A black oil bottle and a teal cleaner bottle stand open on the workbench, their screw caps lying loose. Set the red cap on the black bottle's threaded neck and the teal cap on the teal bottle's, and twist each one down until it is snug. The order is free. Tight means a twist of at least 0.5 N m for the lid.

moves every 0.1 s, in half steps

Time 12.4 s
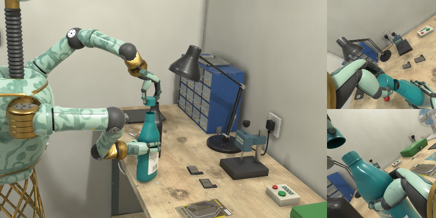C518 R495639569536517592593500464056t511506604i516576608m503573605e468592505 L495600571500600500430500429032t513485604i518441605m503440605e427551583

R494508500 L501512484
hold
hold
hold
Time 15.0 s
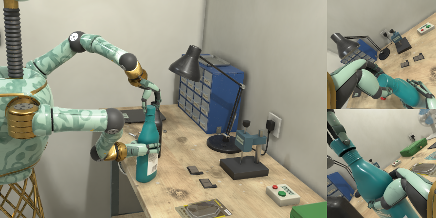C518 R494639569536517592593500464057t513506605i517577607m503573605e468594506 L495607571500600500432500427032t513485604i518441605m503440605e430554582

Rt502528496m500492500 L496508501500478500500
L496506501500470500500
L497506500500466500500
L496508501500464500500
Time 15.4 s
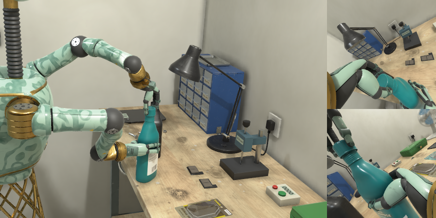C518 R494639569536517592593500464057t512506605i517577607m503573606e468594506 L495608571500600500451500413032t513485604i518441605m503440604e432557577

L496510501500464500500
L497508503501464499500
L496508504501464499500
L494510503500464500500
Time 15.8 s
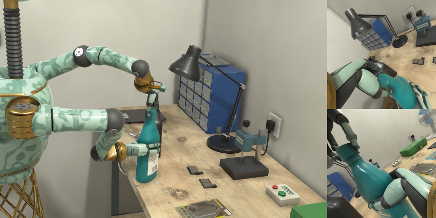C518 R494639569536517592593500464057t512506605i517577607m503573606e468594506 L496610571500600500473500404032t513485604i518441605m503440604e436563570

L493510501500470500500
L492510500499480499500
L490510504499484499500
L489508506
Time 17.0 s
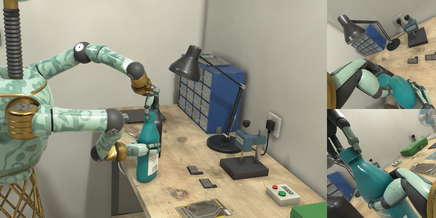C518 R494639569535517592593500464057t512506605i517577607m503573606e468594506 L495612571499600500458500409032t515485605i518441605m503441605e435562576

L492502500500576500500t500474493i499515496m501509497
L493502499500576500500
R499498501500498500500 L494502500500576500500
L494504500499576501500
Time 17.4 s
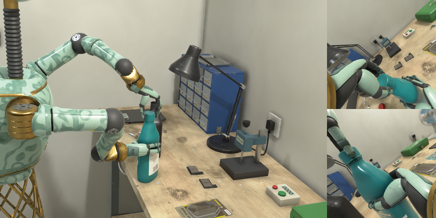C518 R494639569535517592594500465056t511506605i517577607m503574606e468593506 L495612570500600500415500447032t515485605i518441605m503440605e429557591

L494504500499576501500
L496504501500578500500t499475493
L496504501500578500500
L494504500501568501500
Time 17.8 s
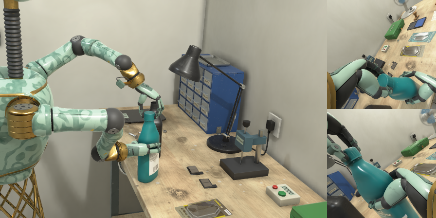C518 R495639569534517592594500465056t511506605i517577608m503574606e468593505 L495612570500600500400500504032t514485605i518441605m503440605e425561603

R497498500499498501500 L496504501501554501500
L496502501500536500500
Rt505527496i500495501m501490499
hold
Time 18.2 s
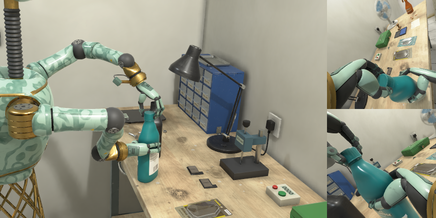C518 R494639570534518593594500466056t511507605i517577608m503574606e468593505 L495612571501600500405501531032t514485604i518441605m503440605e425566608

hold
L496504499t499482496i499511497m501507498
Lt500495499i500503499m500502499
Lt500501500i500499500m500499500
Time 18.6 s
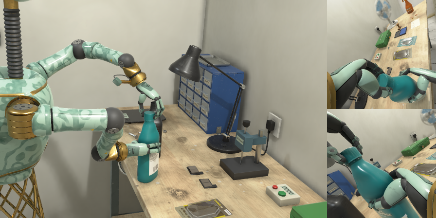C518 R494639569534518592594500466056t512507605i517577607m504574606e468593505 L495612570501600500405501531033t514485604i518440605m503439605e425566607

Lt500502500i500498500m500498500
Lt500503500i500497500m500497500
Lt500504500i500495500m500496500
Lt499509500i500488500m500488500
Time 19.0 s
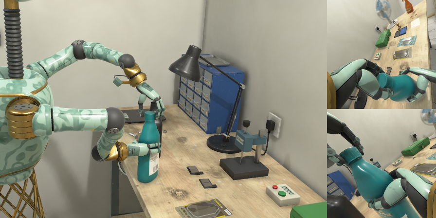C518 R495639569534518592594500466056t512507605i517578607m504574606e468593505 L495613571501600500405500531040t514488604i518436605m503436605e425566607

Lt499507500
R496498499 Li500494500m500493501
hold
L496498499500496500500m500501500
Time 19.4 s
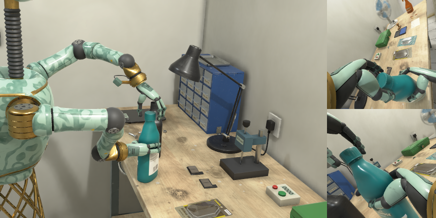C518 R495639569533518593594500466056t512507605i517578607m504574606e468593505 L495613571500600500405500531056t513495605i518426605m503426605e425566607

L496500499500474500500
L496502499500450500500
L496502499500430500500t500499500
L496502499500416500500
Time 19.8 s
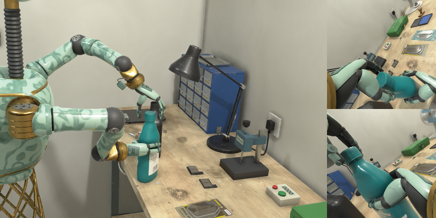C518 R494639570533518593594500466056t512507605i517578607m504574606e468593505 L494613571500600500401500489056t513495604i518427605m503427605e425560602

L497502497500410500500
L499502499500408500500
L497502500499408499500
L496502499500408497500
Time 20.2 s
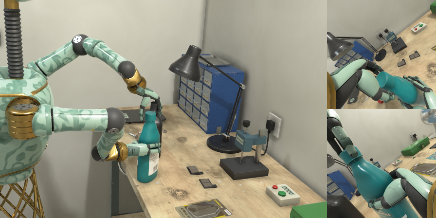C518 R495639569533518593594500466056t513507605i517578607m504574606e468593505 L495614571500600500431500427055t513494604i518427605m503427605e431557587

L494504500501408499500
L496504501500414500500
L496502501500430500500
L493500501499446499500
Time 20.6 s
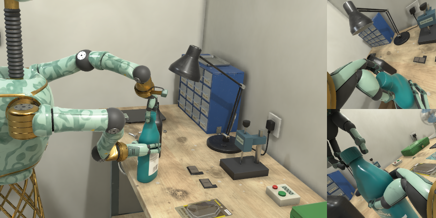C518 R495639569533518593594500466056t513507605i517578607m504574606e468593505 L495614571499600500484500401055t513494604i518427605m503427605e438567570

L490500501499470499500
hold
L489500506501498499500
hold
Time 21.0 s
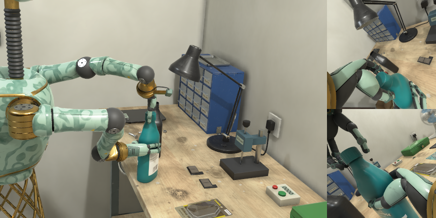C518 R495639569533518593594500466056t513507605i517578607m504574606e468593505 L495614570500600500493500400055t513494604i518427605m503427605e439572566

hold
hold
hold
L490502504t500495500i500505500m500505500
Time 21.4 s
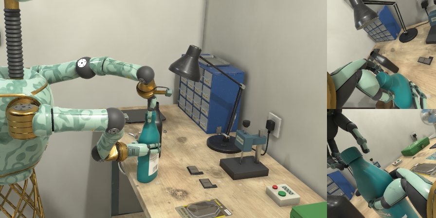C518 R495639569533518593594500466056t513507605i517578607m503574606e468593505 L495614570500600500493500400055t513494604i518427605m503427605e439572565

L490502507
Lt500495500i500505500m500505500
Lt500496500i500505500m500505500
Lt500496500i500505500m500505500
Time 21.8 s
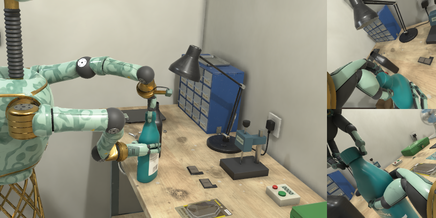C518 R495639569533518593594500466056t513507605i517578607m503574606e468593505 L495614571500600500493500400044t513489605i518432605m503433605e439572566

Lt500496500i500505500m500505500
Lt500496500i500505500m500505500
Lt500501500i500505500m500505500
Li500505500m500505500
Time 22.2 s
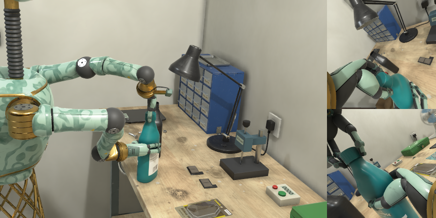C518 R495639569533518593594500466056t513507605i517578607m503574606e468593505 L495614571500600500493500400036t513488605i518438606m503440605e439572566

L490500504500504500500i499500500m500502500
L490500504500520500500t500489499i499504499
L490500501500538500500t501479497i499509498m500503499
L490500501500558500500t501474494i500515496m501505498
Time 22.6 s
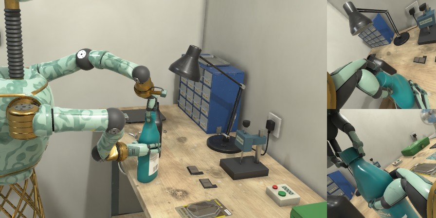C518 R495639569533518593594500466056t512507605i517578607m503574606e468593505 L495614571500600501473500404033t514485605i517439605m503440605e437566571

L492500503500570500500m501506498
L493500501499576501500t500476493i499517495m501509497
L494500500499578501500
L496500501500578500500i499518495
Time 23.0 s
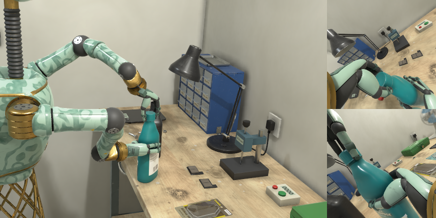C518 R494639569533518593594500466056t512507605i517578607m504574606e468593505 L495614571500600500424500434032t514484604i518439605m504441605e432558585

L494500500500576500500
L494500500500576500500
L494500500499578501500
L496502501499578501500
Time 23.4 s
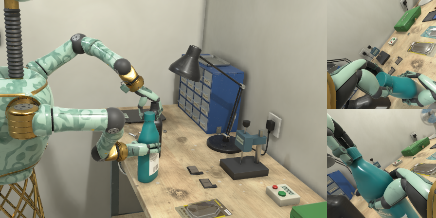C518 R494639569533518593594500466056t512507605i517578607m504574606e468593505 L494614571500600500401500487032t514484604i519439605m504441605e426559599

L496500501500574500500
L494500500500564500500
Rt506527495m499489499 L496502499500550500500
L496500499501528501500
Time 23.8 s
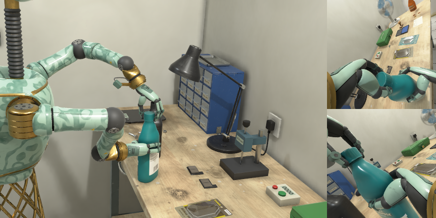C518 R494639570534518592594500466056t512507605i517578607m504574606e468593505 L495615571501600500404501527032t514484604i519439605m504441605e425565608

hold
hold
hold
Lt500488498i499509498m500505499
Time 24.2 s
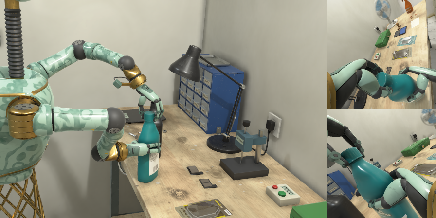C518 R494639570534518592594500466056t512507605i517578607m503574606e468593505 L495614571501600500405501531032t514484604i519439605m504440605e425566608

Lt500499500i500501500m500501500
Lt500501500i500499500m500499500
Lt500502500i500498500m500497500
Lt500504500i500497500m500496500
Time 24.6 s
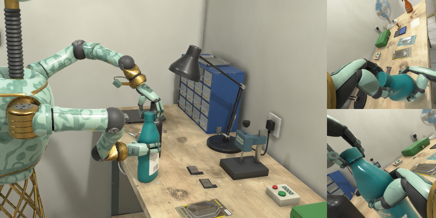C518 R494639570534518592594500466056t512507605i517578607m503574606e468593505 L494614571501600500405500531037t514486605i519436606m503437606e425566608

Lt500507500i500493500m500492500
Lt499509499i499489499m500488499
Lt499506500i499490499m500492500
Lt499503500i499496500
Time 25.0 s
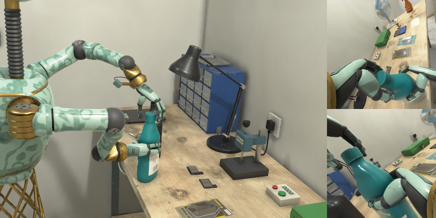C518 R495639569534518593594500466056t513507605i517578607m503574606e468593505 L495614571500600500405500531055t513494604i518426605m503427605e425566608

Li500501500
L496500499500488500500
Rt504526496 L497500497500468500500
L496500496500446500500
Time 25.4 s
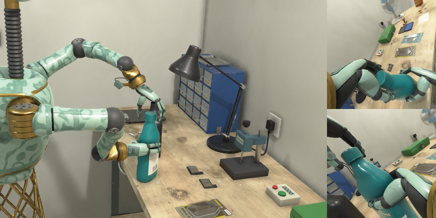C518 R494639570533518593594500466056t513507605i517578607m503574606e468593505 L495615571500600500402500520056t513495605i518427605m503427606e425564606

L496500496500428500500
L497500497500418500500
L499500499501414499500
L499498499501414499500
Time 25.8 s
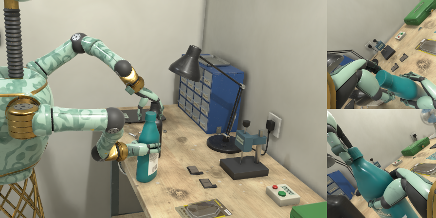C518 R494639569533518593594500466056t513507605i517578607m503574606e468593505 L495615571499600501411500454056t513495605i518427605m503427606e428557594

L497498497499414499500
L496500499499414499500
Rt502526496 L496500501500416500500
L496500501500424500500
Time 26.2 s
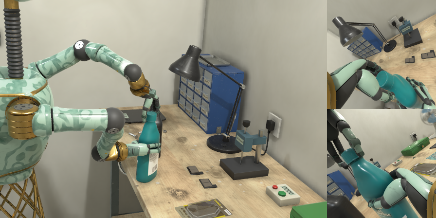C518 R494639569533518593594500466056t513507605i517578607m502574606e468593505 L495614571499600500457500410056t513495605i518427605m503427606e434560579

L494502500501438499500
L494502500501458499500
hold
hold
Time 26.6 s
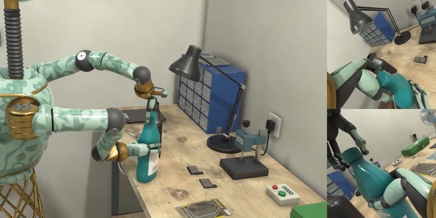C518 R495639569533518593594500466056t513507605i517578607m502574606e468593505 L495615571500600500481500402056t513495605i518427605m503427606e438567570

hold
L492498503499500499500
Lt500496500i500505500m500504500
L496500501t500495500i500506500m500505500
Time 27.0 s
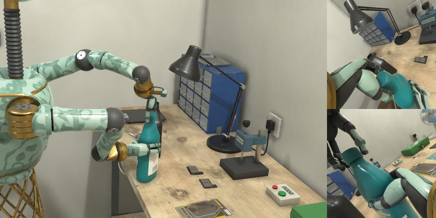C518 R494639569533518593594500466056t513507605i517578607m502574606e468593505 L495614571500600500481500402054t513494605i518428605m503427606e438567571

L499502501m500505500
Lt500496500i500505500m500505500
L494500503t500496500i500505500m500506500
L492500503500500500500t500496500i500505500m500506499
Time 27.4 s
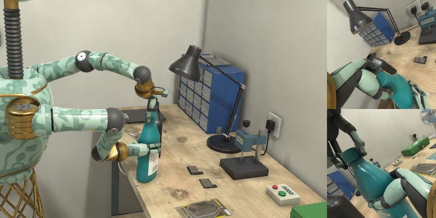C518 R495639569533518593594500466056t513507605i517578607m502574606e468593505 L496615571500600500481500402040t513488605i518436605m503435606e438568570

Rt501526496 L492500503t500496500i500505500m500506499
Lt500496500i500505500m500506500
Lt500501500i499500500
Lt500493499i500504499m500501499
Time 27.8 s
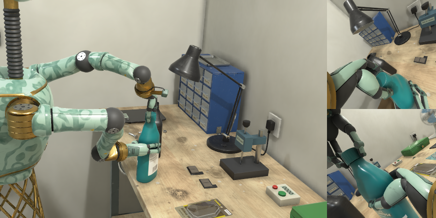C518 R494639569533518593594500466056t512507605i517578607m502574606e468593505 L495615571500600500481500402036t513488605i518438605m503440606e438567570

Lt502475494i499514496m500506497
Lt504461486i499524492m501511496
Lt504458482i499527490m501514495
Lt504459482i499529489m501516495
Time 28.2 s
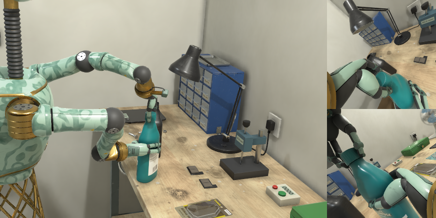C518 R494639569533518593594500466056t512507605i517578607m502574606e468593505 L495615571500600500481500402032t513484604i517439605m503440605e438568570

Lm501516494
Lt503462484i498526490m501514495
Lt505462484i494524491
Lt507460482i495525490m500514494
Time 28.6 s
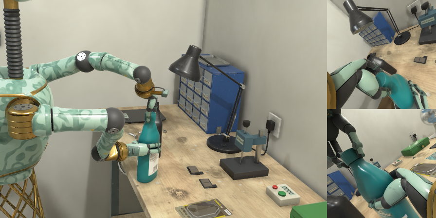C518 R494639569533518593594500466056t512507605i517578607m503574606e468593505 L496615571500600500481500402031t511484604i517440605m503441605e438568570

Li499526490m500514495
L492500503t507459482i501527490
L490500504t507458481i501528489m501515494
hold
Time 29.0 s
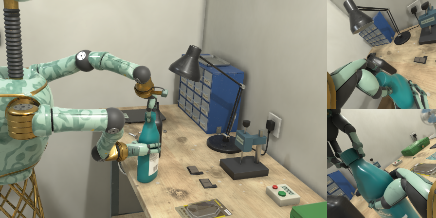C518 R495639569533518593594500466056t512507605i517578607m503574606e468593505 L495615571500600500481500402031t513484604i517440605m502441605e438567570

hold
L493500504
hold
L493500504500514500500t502458481m502513495
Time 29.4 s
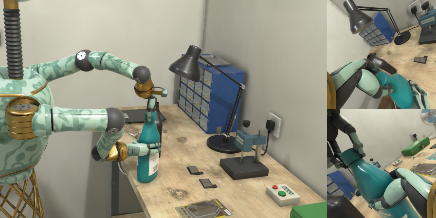C518 R495639569533518593594500466056t512507605i517578607m503574606e468593505 L495615571500600500479500402030t516484604i514440605m501442605e438567571

L494500503500540500500
L493500504500558500500
L493500504500564500500t499459481
R497500503500498500500 L494500503500556500500
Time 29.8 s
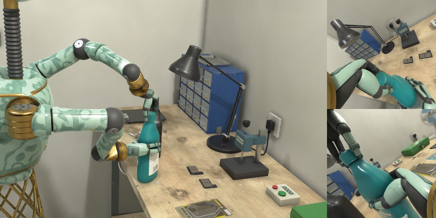C518 R494639569533518593594500466056t511507605i517578607m503574606e468593505 L495615571500600500441500419030t516484604i513440605m501442605e434560581

R499500501 L496502501500540500500
L496500501500528500500
Rt504526495m501489499 L496500501500526500500t498459481i503529488
L496502501500526500500
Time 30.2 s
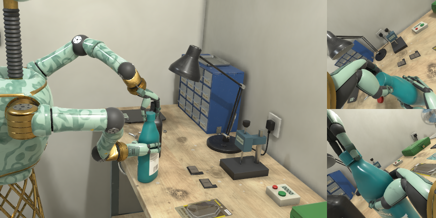C518 R495639569533518593594500467056t512507605i517578607m503574606e468593505 L495615571500600500424500435030t515484604i518440605m502442605e431558587

R497500500500498500500 L494500503500524500500
L493500501500524500500t499459481i498528489m502514494
L493500501500526500500
R499498501501498501500 L494502503500526500500
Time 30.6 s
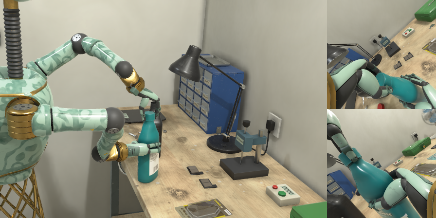C518 R494639569532518593595500467056t511507605i518577607m504575606e468593505 L495615571500600500413500450030t515483604i512440605m502441605e429557591

L494502503501526501500t498459481i504529488
L496502501501526501500
Rt505526496 L496502501500526500500
L496502501500526500500t495460481i500529488
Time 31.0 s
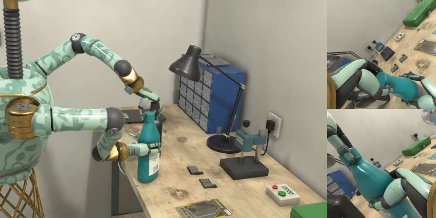C518 R495639569532518593594500467056t512507605i517577607m504575606e469593505 L495615571500600500407500464030t517483604i518440605m502442605e428558596

R497498500501496501500 L494502500500526500500
L494502500499524501500
R497496500500500500500 L496500501500496500500t492459481
hold
